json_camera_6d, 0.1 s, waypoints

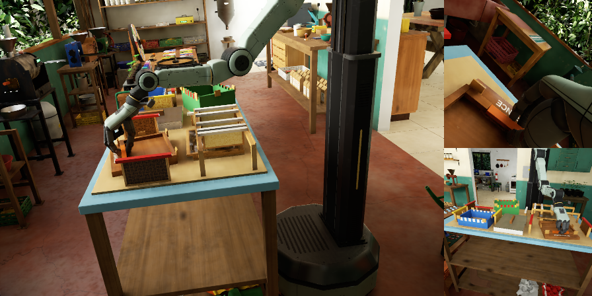R -354 5 1283, 6 92 40, -93 20 -30, 13, tips 20 40 149, 31 72 150, 9 71 150, -14 52 67. Base. Camera 1403, -8 -91 -40
{"arm": {"position": [-0.354, 0.005, 1.283], "rotation": [0.356, 0.352, -0.866, -0.932, 0.197, -0.303], "gripper": 0.013, "thumb": [0.020, 0.040, 0.149], "index": [0.031, 0.072, 0.150], "middle": [0.009, 0.071, 0.150], "ring": [-0.014, 0.052, 0.067]}, "base": [0.000, 0.000, 0.000]}

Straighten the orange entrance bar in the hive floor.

{"arm": {"position": [-0.354, 0.006, 1.283], "rotation": [0.356, 0.352, -0.866, -0.932, 0.199, -0.303], "gripper": 0.016, "thumb": [0.020, 0.039, 0.148], "index": [0.031, 0.074, 0.150], "middle": [0.008, 0.073, 0.150], "ring": [-0.014, 0.052, 0.067]}, "base": [0.001, 0.000, 0.001]}
